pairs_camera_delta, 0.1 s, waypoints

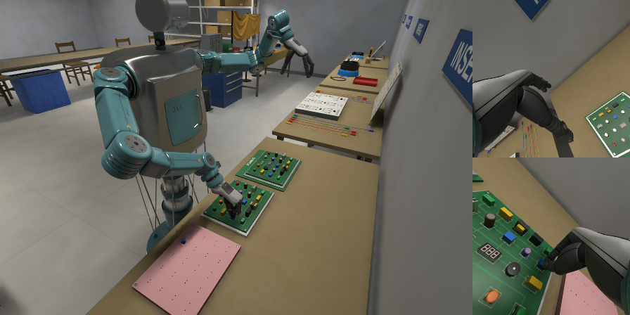R -12 207 883, 2 86 52, 87 24 -43, 0, tips 14 40 125, 17 51 126, 6 43 71. L 258 -368 1031, -1 85 53, -88 -26 40, 96, tips 15 12 123, 21 -106 124, 4 -106 125. Base. Camera 682, 1 -85 -53

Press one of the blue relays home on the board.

R: position x=-3 y=+13 z=+8 rotation rx=+0.0 ry=-0.1 rz=+0.0 thumb thumb_x=+1 thumb_y=+2 thumb_z=-1 index index_x=+1 index_y=-5 index_z=-2 middle middle_x=+0 middle_y=+0 middle_z=+1 | L: position x=+0 y=+0 z=+1 rotation rx=+0.1 ry=-0.1 rz=+0.2 | base forward=+0 left=+0 turn_left=+0.0
